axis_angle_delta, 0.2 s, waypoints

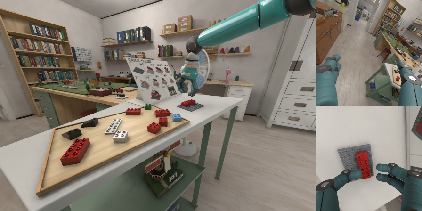R 464 -580 71, 18 -16 -97, 96 -17 21, 28, tips 0 -23 129, 12 22 130, -12 22 130. L 155 416 380, 93 1 -37, 15 -92 37, 126, tips 0 75 145, 12 -74 147, -12 -74 147. Base. Head -45 19. Camera 168 -66 202, 67 -67 -32, -71 -71 0

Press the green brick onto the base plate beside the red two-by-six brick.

right position: 1.1 2.2 1.1; rotation: -0.46 -0.85 -0.24 13.5; gripper: 2.9; thumb: 0.0 0.0 0.0; index: 0.0 -0.1 0.0; middle: 0.0 -0.1 0.0
left position: 0.0 0.0 0.0
base: 0.0 0.0 0.0
